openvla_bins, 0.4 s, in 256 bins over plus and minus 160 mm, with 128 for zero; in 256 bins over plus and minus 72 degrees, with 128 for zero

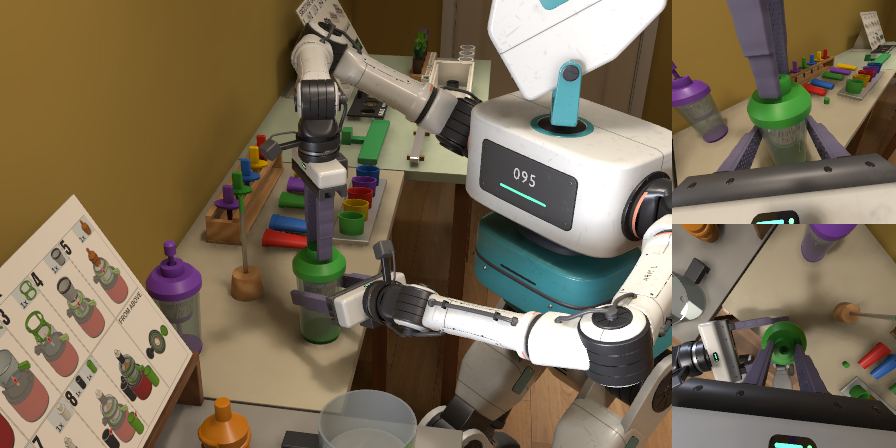R -28 36 1419, 0 88 48, -38 -45 81, 38. L -30 111 1464, -58 -5 81, 78 -31 54, 78. Base. Camera 1663, -1 -87 -49

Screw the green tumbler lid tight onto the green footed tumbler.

128 128 128 128 198 167 60 128 128 128 128 128 128 139 128 128 128
